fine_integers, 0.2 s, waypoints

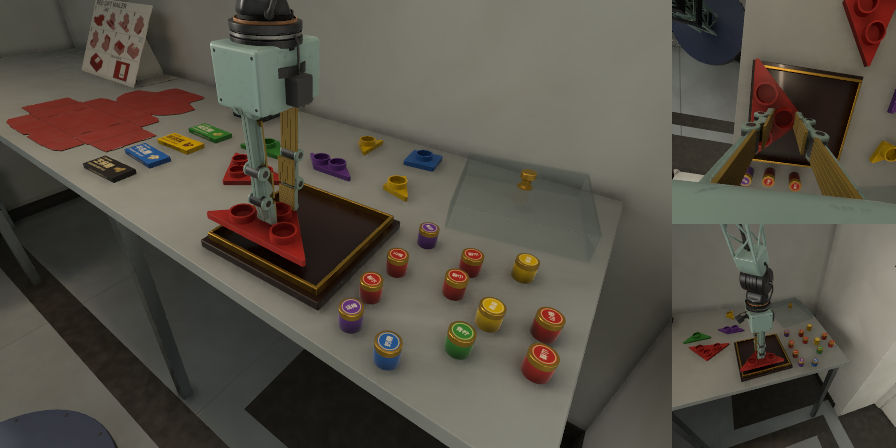R 564 -352 912, 0 3 -100, 100 5 0, 40. Base. Camera 203 -745 1236, 65 50 -57, 61 -79 1
56370,-35199,91234,-21495,-22679,-323,3967,0,0,0

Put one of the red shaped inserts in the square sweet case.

56319,-36751,90834,-21730,-22729,-19,3198,-19,-6,0
